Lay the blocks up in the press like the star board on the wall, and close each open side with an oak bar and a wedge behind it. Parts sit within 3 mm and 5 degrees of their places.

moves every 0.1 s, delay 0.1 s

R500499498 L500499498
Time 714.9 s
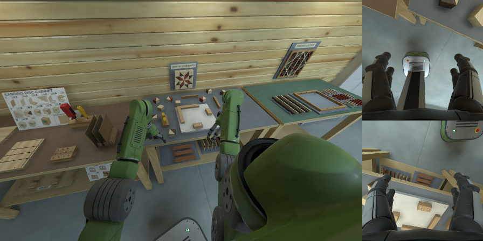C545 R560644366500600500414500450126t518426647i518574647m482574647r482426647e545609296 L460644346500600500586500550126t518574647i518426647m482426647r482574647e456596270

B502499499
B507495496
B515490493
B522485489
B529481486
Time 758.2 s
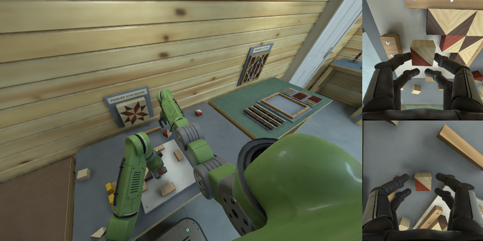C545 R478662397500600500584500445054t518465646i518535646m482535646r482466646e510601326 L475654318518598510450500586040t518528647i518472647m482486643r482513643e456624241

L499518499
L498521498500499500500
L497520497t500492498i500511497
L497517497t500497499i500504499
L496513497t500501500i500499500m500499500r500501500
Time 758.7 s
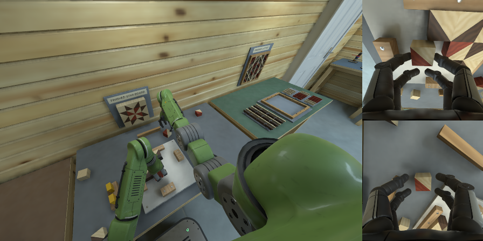C545 R478662397500600500584500445054t518465646i518535646m482535646r482466646e510601326 L474663317518598510449500586040t518528647i518472647m482486643r482513643e456629239

L497507497t500502500i500499500m500498500r500502500
L498503497501500500500t500502500i500498500m500497500r500503500
L499500498502500501500t500502500i500498500m500497500r500503500
L500498498504500503500t500505500i500495500m500491501r500509501
L502497497509500506500t500506500i500494500m500485503r500516503
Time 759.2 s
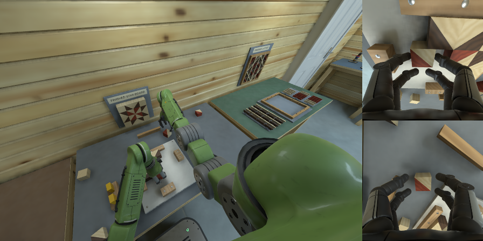C545 R478662397500600500584500445054t518465646i518535646m482535646r482466646e510601326 L473667316518598512448499586045t518530647i518469647m482484643r482515643e455632237

L503496496514500508500t500504500i500496500m500484503r500516503
L503495496517500510500t500501500i500499500r500513502
L501495499516500509500m500493501r500507501
L497497505510500506500r500504501
L493499512
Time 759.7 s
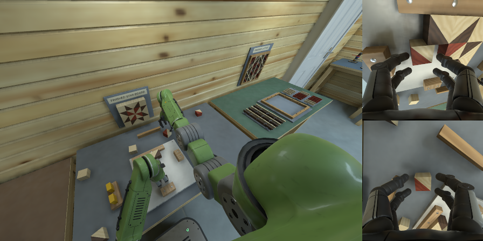C545 R478662397500600500584500445054t518465646i518535646m482535646r482466646e510601326 L473665317504594534451472582055t518535647i518465647m482467646r482533646e455637226

L490499515
L490500514
L493499508
L496499502
L500494496501500500500
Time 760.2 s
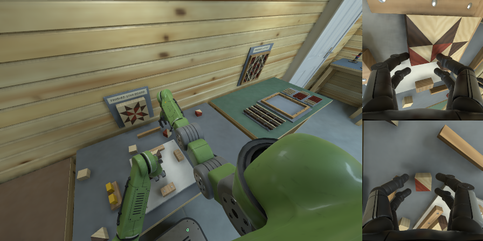C545 R478662397500600500584500445054t518465646i518535646m482535646r482466646e510601326 L469665323502593537451469581054t518535647i518465647m482466646r482535647e456637229

L501490493
L495485493500497500500
L485483495499493499500
L474487496498489498500
L466493497497486498500
